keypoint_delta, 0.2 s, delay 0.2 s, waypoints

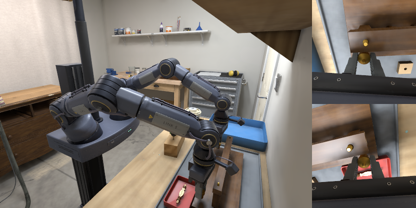R 147 472 427, 0 100 0, -60 0 -80, 25. L 308 473 714, 0 100 0, -61 0 -79, 25. Base. Camera 542, 0 33 94, 100 1 0

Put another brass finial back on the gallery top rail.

R500410500497500491503500509 L500410500503500509497500491 B500500500
